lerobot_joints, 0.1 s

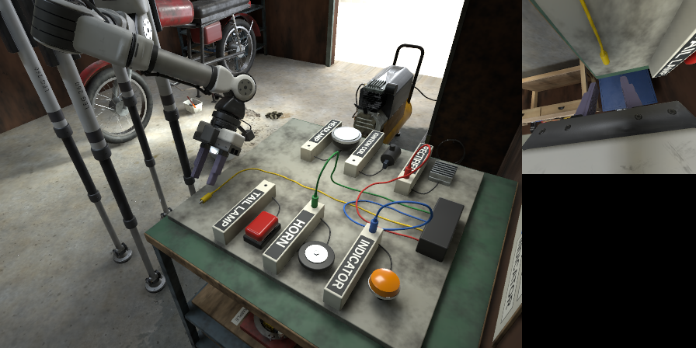R joints 56 108 -115 119 -106 98 -28, 656 -177 83, 0 -69 -72, 100 1 -1, 40. Torso joints 641. Base. Camera 1157 -575 558, -50 61 -61, 80 60 -6
{"j1.pos": 56.1, "j2.pos": 108.5, "j3.pos": -114.5, "j4.pos": 119.4, "j5.pos": -106.4, "j6.pos": 98.4, "j7.pos": -28.2, "grip.pos": 37, "t1.pos": 641.3, "forward.pos": 0.0, "left.pos": 0.0, "turn_left.pos": 0.0}

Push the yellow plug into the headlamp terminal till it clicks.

{"j1.pos": 55.5, "j2.pos": 108.1, "j3.pos": -115.5, "j4.pos": 119.4, "j5.pos": -107.3, "j6.pos": 98.5, "j7.pos": -28.0, "grip.pos": 37, "t1.pos": 641.3, "forward.pos": 0.0, "left.pos": -0.1, "turn_left.pos": 0.0}
